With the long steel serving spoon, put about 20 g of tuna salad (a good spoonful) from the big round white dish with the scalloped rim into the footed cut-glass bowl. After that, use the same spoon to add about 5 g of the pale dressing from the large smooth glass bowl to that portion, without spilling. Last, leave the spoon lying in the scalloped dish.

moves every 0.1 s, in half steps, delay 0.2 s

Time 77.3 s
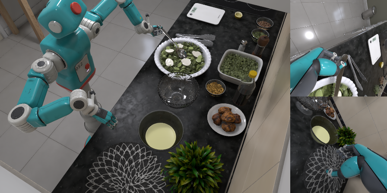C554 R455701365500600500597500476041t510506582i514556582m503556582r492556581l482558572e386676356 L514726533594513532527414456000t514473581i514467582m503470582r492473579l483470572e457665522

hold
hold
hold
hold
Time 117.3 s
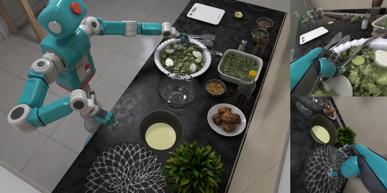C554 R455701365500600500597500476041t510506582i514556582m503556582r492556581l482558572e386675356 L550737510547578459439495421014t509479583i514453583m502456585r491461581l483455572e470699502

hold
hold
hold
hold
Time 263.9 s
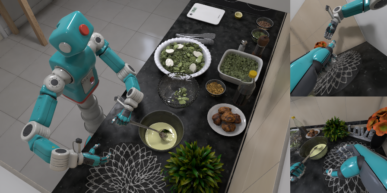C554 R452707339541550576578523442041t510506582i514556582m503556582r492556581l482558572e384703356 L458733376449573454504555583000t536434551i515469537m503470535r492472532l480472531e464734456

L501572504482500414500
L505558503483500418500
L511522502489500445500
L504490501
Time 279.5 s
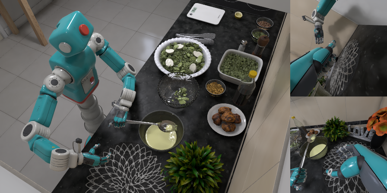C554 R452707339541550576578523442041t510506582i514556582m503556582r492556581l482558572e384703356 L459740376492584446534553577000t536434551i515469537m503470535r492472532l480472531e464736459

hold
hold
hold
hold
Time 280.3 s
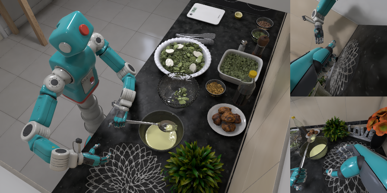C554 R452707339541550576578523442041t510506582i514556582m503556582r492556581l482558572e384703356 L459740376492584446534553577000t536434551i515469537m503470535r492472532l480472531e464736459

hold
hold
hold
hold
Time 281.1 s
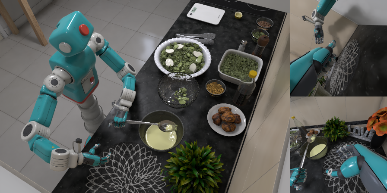C554 R452707339541550576578523442041t510506582i514556582m503556582r492556581l482558572e384703356 L459740376492584446534553577000t536434551i515469537m503470535r492472532l480472531e464736459

L496486499500498500500
L493474495500494500500
L492464494500492498500
L492454492500492498500
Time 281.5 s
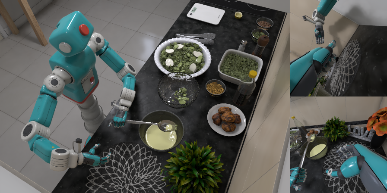C554 R452707339541550576578523442041t510506582i514556582m503556582r492556581l482558572e384703356 L458738375492584446533554578000t536434551i515469537m503470535r492472532l480472531e464735458

L492446492500490498500
L495450497500486498500
L501458506500484500500
L510470516500482500500e511490502
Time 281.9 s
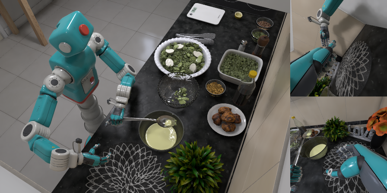C554 R452707339541550576578523442041t510506582i514556582m503556582r492556581l482558572e384703356 L457729373497584445528553580000t536434551i515469537m503470535r492472532l480472531e465733455

L518480525500482500500e518490514
L524488532500480498500e520494524
L527494537500478498500e515498529
L529498538500478500500e513500532
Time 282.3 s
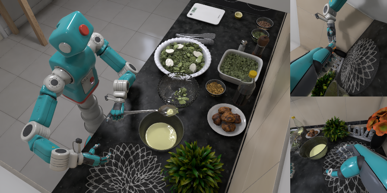C554 R452707339541550576578523442041t510506582i514556582m503556582r492556581l482558572e384703356 L460723376503584445517553583000t536434551i515469537m503470535r492472532l480472531e467731455

L529498538500480500500e511500532
L532498540500480500500
L534498540500478500500
L535500537500478500500
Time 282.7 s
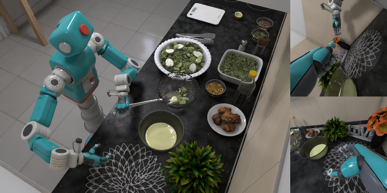C554 R452707339541550576578523442041t510506582i514556582m503556582r492556581l482558572e384703356 L467723383511584446504554584000t536434551i515469537m503470535r492472532l480472531e470731462

L534502533500480500500
L529508526500482500500
L523514519500486500500
L517518511500488500500
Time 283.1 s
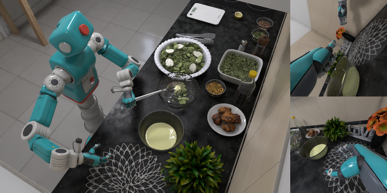C554 R452707339541550576578523442041t510506582i514556582m503556582r492556581l482558572e384703356 L474723390518584448491554584000t536434551i515469537m503470535r492472532l480472531e470732468

L510518506500492500500
L502514502500496500500
L500510500500498500500
hold
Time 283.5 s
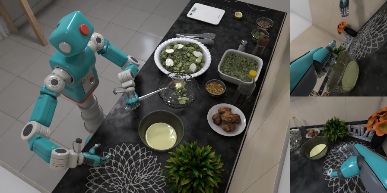C554 R452707339541550576578523442041t510506582i514556582m503556582r492556581l482558572e384703356 L477727392521584449484554583000t536434551i515469537m503470535r492472532l480472531e469734471

hold
hold
hold
hold
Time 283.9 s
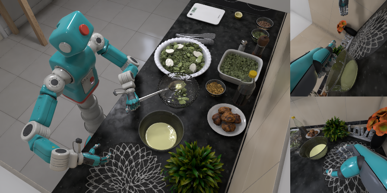C554 R452707339541550576578523442041t510506582i514556582m503556582r492556581l482558572e384703356 L478728391521584450483554583000t536434551i515469537m503470535r492472532l480472531e468735471

hold
hold
hold
hold
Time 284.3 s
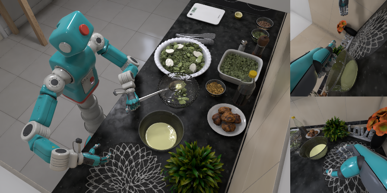C554 R452707339541550576578523442041t510506582i514556582m503556582r492556581l482558572e384703356 L478728391521584450483554583000t536434551i515469537m503470535r492472532l480472531e468735471

hold
hold
hold
hold
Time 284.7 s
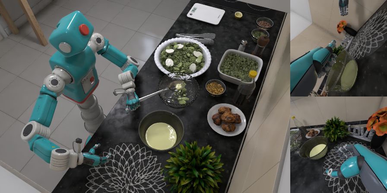C554 R452707339541550576578523442041t510506582i514556582m503556582r492556581l482558572e384703356 L478728391521584450483554583000t536434551i515469537m503470535r492472532l480472531e468735471

hold
hold
hold
hold
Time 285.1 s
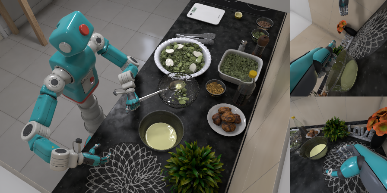C554 R452707339541550576578523442041t510506582i514556582m503556582r492556581l482558572e384703356 L478728391521584450483554583000t536434551i515469537m503470535r492472532l480472531e468735471

hold
hold
hold
hold
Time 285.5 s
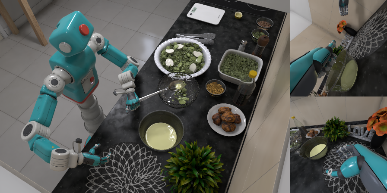C554 R452707339541550576578523442041t510506582i514556582m503556582r492556581l482558572e384703356 L478728391521584450483554583000t536434551i515469537m503470535r492472532l480472531e468735471

hold
hold
hold
hold
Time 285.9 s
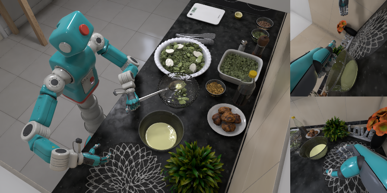C554 R452707339541550576578523442041t510506582i514556582m503556582r492556581l482558572e384703356 L478728391521584450483554583000t536434551i515469537m503470535r492472532l480472531e468735471

hold
hold
hold
hold
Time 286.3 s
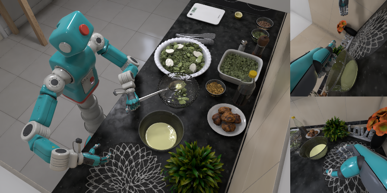C554 R452707339541550576578523442041t510506582i514556582m503556582r492556581l482558572e384703356 L478728391521584450483554583000t536434551i515469537m503470535r492472532l480472531e468735471

hold
hold
hold
hold
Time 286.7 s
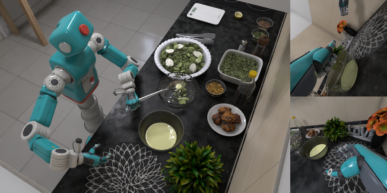C554 R452707339541550576578523442041t510506582i514556582m503556582r492556581l482558572e384703356 L478728391521584450483554583000t536434551i515469537m503470535r492472532l480472531e468735471

hold
hold
hold
hold
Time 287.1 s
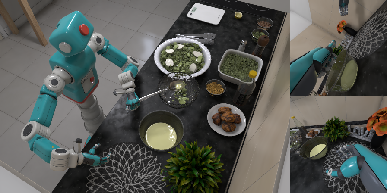C554 R452707339541550576578523442041t510506582i514556582m503556582r492556581l482558572e384703356 L478728391521584450483554583000t536434551i515469537m503470535r492472532l480472531e468735471

hold
hold
hold
hold
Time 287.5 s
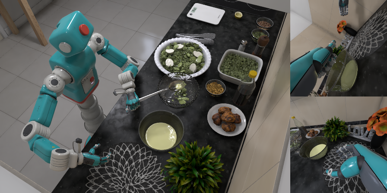C554 R452707339541550576578523442041t510506582i514556582m503556582r492556581l482558572e384703356 L478728391521584450483554583000t536434551i515469537m503470535r492472532l480472531e468735471

hold
hold
hold
hold
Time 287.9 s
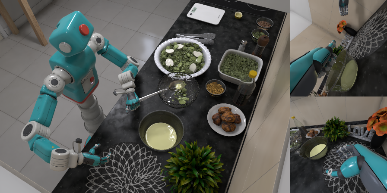C554 R452707339541550576578523442041t510506582i514556582m503556582r492556581l482558572e384703356 L478728391521584450483554583000t536434551i515469537m503470535r492472532l480472531e468735471

hold
hold
hold
hold
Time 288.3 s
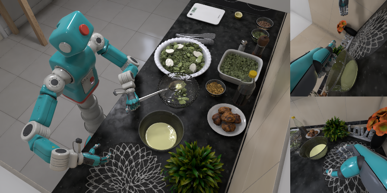C554 R452707339541550576578523442041t510506582i514556582m503556582r492556581l482558572e384703356 L478728391521584450483554583000t536434551i515469537m503470535r492472532l480472531e468735471

hold
hold
hold
hold
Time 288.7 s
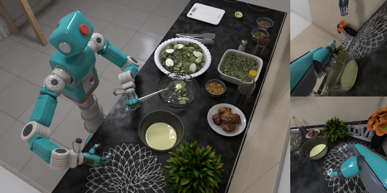C554 R452707339541550576578523442041t510506582i514556582m503556582r492556581l482558572e384703356 L478728391521584450483554583000t536434551i515469537m503470535r492472532l480472531e468735471

hold
hold
hold
hold
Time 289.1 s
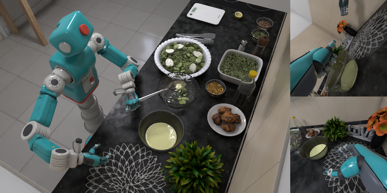C554 R452707339541550576578523442041t510506582i514556582m503556582r492556581l482558572e384703356 L478728391521584450483554583000t536434551i515469537m503470535r492472532l480472531e468735471

hold
hold
hold
hold
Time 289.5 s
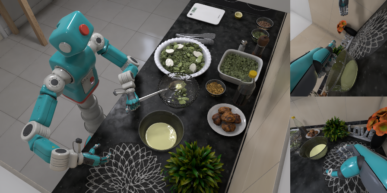C554 R452707339541550576578523442041t510506582i514556582m503556582r492556581l482558572e384703356 L478728391521584450483554583000t536434551i515469537m503470535r492472532l480472531e468735471

hold
hold
hold
hold
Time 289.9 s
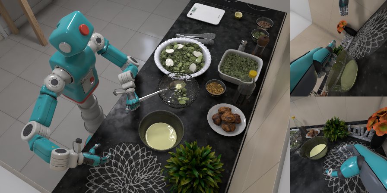C554 R452707339541550576578523442041t510506582i514556582m503556582r492556581l482558572e384703356 L478728391521584450483554583000t536434551i515469537m503470535r492472532l480472531e468735471

hold
hold
hold
hold
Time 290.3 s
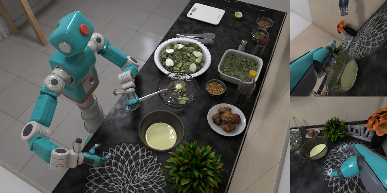C554 R452707339541550576578523442041t510506582i514556582m503556582r492556581l482558572e384703356 L478728391521584450483554583000t536434551i515469537m503470535r492472532l480472531e468735471

hold
hold
hold
hold
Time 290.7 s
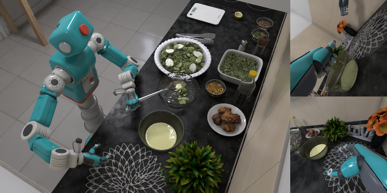C554 R452707339541550576578523442041t510506582i514556582m503556582r492556581l482558572e384703356 L478728391521584450483554583000t536434551i515469537m503470535r492472532l480472531e468735471

hold
hold
hold
hold
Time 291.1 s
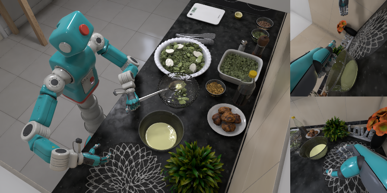C554 R452707339541550576578523442041t510506582i514556582m503556582r492556581l482558572e384703356 L478728391521584450483554583000t536434551i515469537m503470535r492472532l480472531e468735471

hold
hold
hold
hold
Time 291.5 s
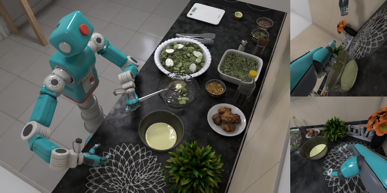C554 R452707339541550576578523442041t510506582i514556582m503556582r492556581l482558572e384703356 L478728391521584450483554583000t536434551i515469537m503470535r492472532l480472531e468735471

hold
hold
hold
hold
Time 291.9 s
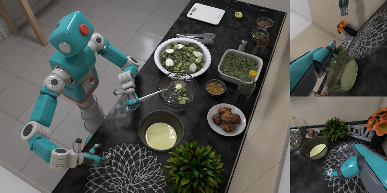C554 R452707339541550576578523442041t510506582i514556582m503556582r492556581l482558572e384703356 L478728391521584450483554583000t536434551i515469537m503470535r492472532l480472531e468735471

hold
hold
hold
hold
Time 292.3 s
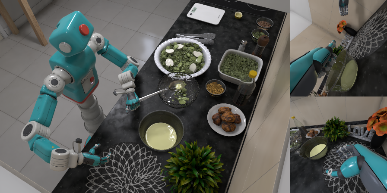C554 R452707339541550576578523442041t510506582i514556582m503556582r492556581l482558572e384703356 L478728391521584450483554583000t536434551i515469537m503470535r492472532l480472531e468735471

hold
hold
hold
hold
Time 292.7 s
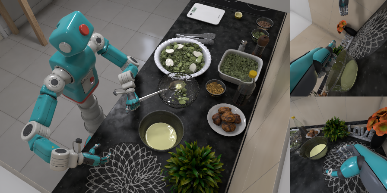C554 R452707339541550576578523442041t510506582i514556582m503556582r492556581l482558572e384703356 L478728391521584450483554583000t536434551i515469537m503470535r492472532l480472531e468735471

hold
hold
hold
hold
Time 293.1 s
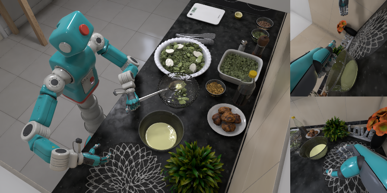C554 R452707339541550576578523442041t510506582i514556582m503556582r492556581l482558572e384703356 L478728391521584450483554583000t536434551i515469537m503470535r492472532l480472531e468735471

L500492502498498502500
L500484500495498507500
L500472498493498514500
L501460496490498521500
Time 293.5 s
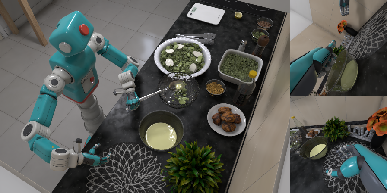C554 R452707339541550576578523442041t510506582i514556582m503556582r492556581l482558572e384703356 L478727391520584449482554582000t536434551i515469537m503470535r492472532l480472531e468735470

L505446495488496527500
L509438494485494532500
L513434495483494533500
L516434498483494533500
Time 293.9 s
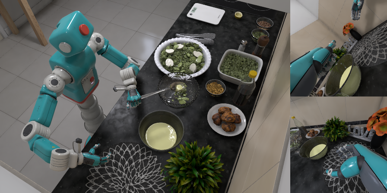C554 R452707339541550576578523442041t510506582i514556582m503556582r492556581l482558572e384703356 L478719389507582443470556577000t536434551i515469537m503470535r492472532l480472531e469733467

L520434499483494533500e516470480
L525434502483494533500e522462489
L532434505483494533500e521462491
L536434506480492531500e513468487
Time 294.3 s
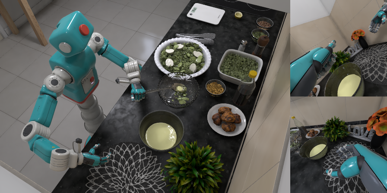C554 R452707339542550576578523442041t510506582i514556582m503556582r492556581l482558572e384703356 L482705388490574433453556569000t536434551i515469537m503470535r492472532l480472531e472728462

L539436510480492531500e512468489
L542436513480492531500e516462498
L549438516480490531500e516462500
L553438519480488529500
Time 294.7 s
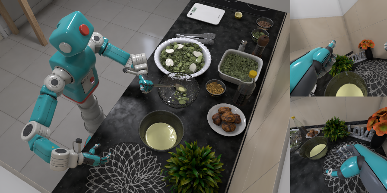C554 R452707339542550576578523442041t510506582i514556582m503556582r492556581l482558572e384703356 L489691389477560423437551559000t536434551i515469537m503470535r492472532l480472531e475721461

L554442522480488529500
L555446524480490529500
L548456522481492525500
L539468520486492520500
